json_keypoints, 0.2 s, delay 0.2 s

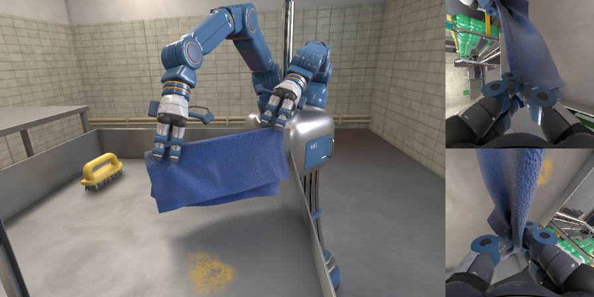R 334 -785 1100, 32 -43 -84, 85 -27 46, 0, tips 0 -13 116, 16 7 119, -17 7 119. L 402 -543 1127, 22 -79 -57, -46 43 -78, 0, tips 0 4 116, 17 -5 118, -19 -10 120. Camera 812 -989 1275, -77 56 -32, 60 80 -4
{"right": {"points": [295.6, -733.4, 1201.5, 325.5, -782.3, 1095.6, 342.4, -787.7, 1104.8], "thumb": [0.0, -13.3, 116.3], "index": [15.9, 6.6, 119.0], "middle": [-16.8, 7.2, 119.1]}, "left": {"points": [376.1, -448.0, 1196.0, 397.5, -538.7, 1119.7, 406.7, -547.4, 1135.2], "thumb": [0.0, 3.7, 115.5], "index": [16.6, -4.6, 118.0], "middle": [-19.5, -10.0, 120.4]}}

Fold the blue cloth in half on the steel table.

{"right": {"points": [265.4, -725.0, 1215.0, 271.8, -765.7, 1101.9, 290.2, -771.8, 1106.9], "thumb": [0.0, -2.8, 110.0], "index": [15.2, -0.4, 114.9], "middle": [-15.6, 0.6, 115.5]}, "left": {"points": [339.2, -435.6, 1213.6, 339.5, -519.2, 1126.9, 352.2, -529.1, 1138.8], "thumb": [0.0, -5.1, 109.6], "index": [15.1, 2.3, 114.1], "middle": [-15.0, 2.6, 114.5]}}
